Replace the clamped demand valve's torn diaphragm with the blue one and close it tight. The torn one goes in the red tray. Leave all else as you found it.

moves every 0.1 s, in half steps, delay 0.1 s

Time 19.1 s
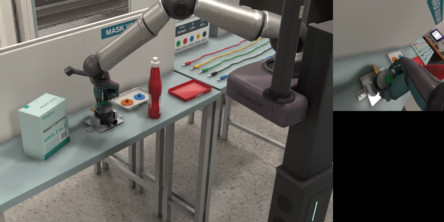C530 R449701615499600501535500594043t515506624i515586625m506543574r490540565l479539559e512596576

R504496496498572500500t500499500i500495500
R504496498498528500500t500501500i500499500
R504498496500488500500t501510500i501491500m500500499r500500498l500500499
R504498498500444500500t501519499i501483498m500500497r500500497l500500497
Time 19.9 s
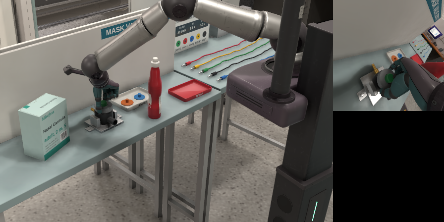C530 R449701615500600500504500600038t515510625i515581625m506543570r490540562l479540555e515589575

R504496498502360500500m500500497r500500497l500500498
R504496498500360500500
R504496498500360500500i503479497m500500497r500500497l500500498
R506498498498360500500
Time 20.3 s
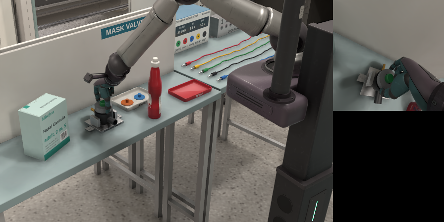C530 R448701614500600500431500572038t515509625i515581625m506544567r490540559l479540553e519579574

R506498498500362500500m500500497r500501498l500501498e489526485
R506498498500368500500
R506496498500378502500e481538535
R506496500498400502500m500501498r499501499l500501499
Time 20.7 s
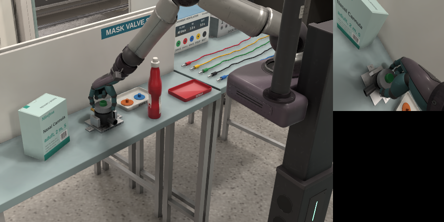C530 R449701614501600501400501504038t515510624i515582625m506544564r491541557l478541551e517583575

R506498502498430502500t500517498i501483498m500501499
R504498502498472500500t500505500i500494500r500501500l500500501
R504498502500514500500t500498500i500501500m500499501r501499501l500499501
R502498502500556500500t500496500i500502500
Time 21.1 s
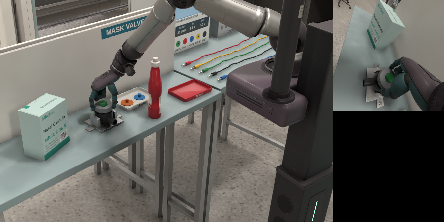C530 R449701614500600500402500478039t515510624i515585626m506544563r490542557l478541552e516585579

R500498502500590500500t500495500i500502500
R500498502500610500500i500501500
R502498500502618500500t500499500
R500496500502626502500i500501500m500500504r500499502l500500502
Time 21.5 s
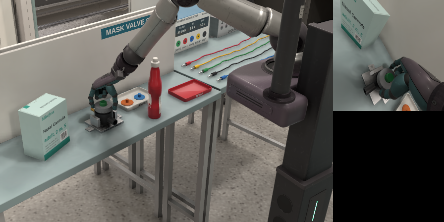C530 R449701614501600499406501533044t515506624i515586626m506543564r491541558l478541552e518581572

R502496500502632502500m500500506r499499506l500499503e505490514
R502496502502638500500m500500506
R506498498500640498500m500500506l501498503
R506500494498640498500t501502500r500500502l501499503
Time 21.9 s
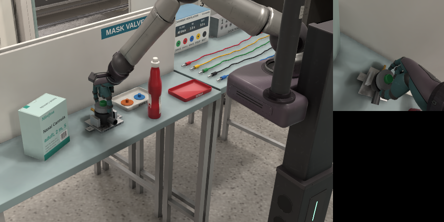C530 R448701615499600500455499589045t514505624i515587626m506543571r490540563l478540555e518581574

R506500494498640498500t502502500
R506500494500636500500
R504498494500630498500t501501500i500498500m500500501r500501502l500500503e467612532
R504498494500608498500t501500500i500496500
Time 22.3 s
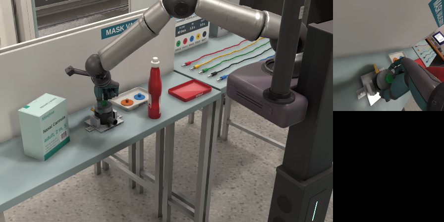C530 R449701615499600501531500595044t515506624i515587626m506543573r490540565l479539558e513595575

R504498496498582500500t500499500i500496500
R506498498498540500500i500496500
R504498498498500500500t500504500
R504498498500456500500t500512500i500490500m500500498r500500498l501500498
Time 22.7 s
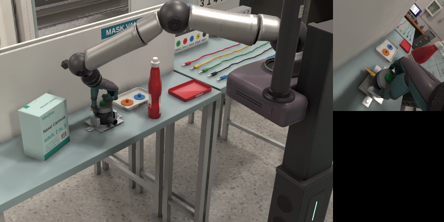C530 R449701614500600500559500581042t515506624i515584626m506543574r490541566l478539560e511604579

R502498498500420500500t500520499i501483498m500500497r500500497l501500497
R502496498500392500500t500521498i502479497m500500497
R502496500500374500500t501522497i503477496m500500497r500500497l501500497
R502496500500366500500t501522497m500500497r500500497e533410487
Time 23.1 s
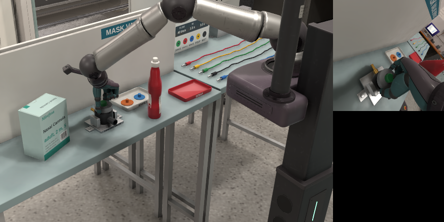C530 R449701615500600500509500600038t515510625i515582625m506543570r490540563l479539557e514590574

R504496498500362502500t501523497m500500497l501500498
R502496498500360502500i502479497m500500497r500500497l500500498
R504496496500360502500
R504498496500360500500m500500497r500501497l500500498
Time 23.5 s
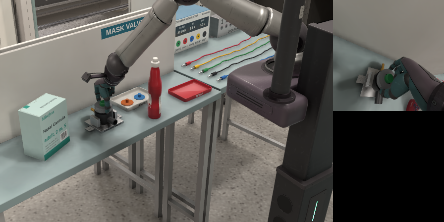C530 R448701615500600500435500576038t515509624i515580625m506543567r490540560l479539554e519579573

R506496496500362500500e493516489
R506496496498366500500
R506496498498372500500m500501498r499501498l500501499e483534539
R506496500498394502500
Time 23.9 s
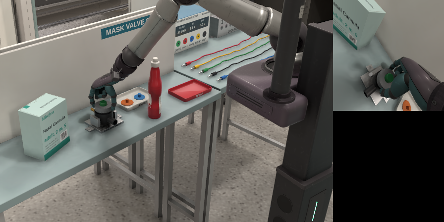C530 R449701614501600500400501509038t515510624i515582626m506544564r490541558l479539552e517582575

R506498500498418502500
R504498500500448502500m500501499r500501499l500501499
R504498500
hold
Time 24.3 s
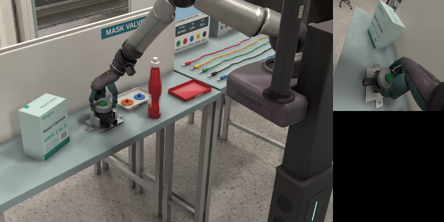C530 R449701614500600500404500471038t515511624i515583626m506545563r490542556l478541551e516585581

Rt502520497l500501500
hold
hold
R504498500500500500500
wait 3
